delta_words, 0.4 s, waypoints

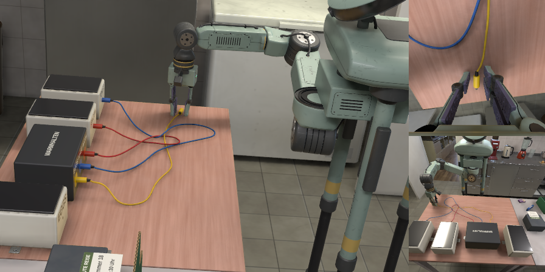R -6 837 1760, 0 100 0, -99 0 17, 28. Base. Camera 857, 4 47 88, 100 -8 0

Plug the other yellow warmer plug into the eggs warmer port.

R up 1 tipaway 0 close 28 B500500500
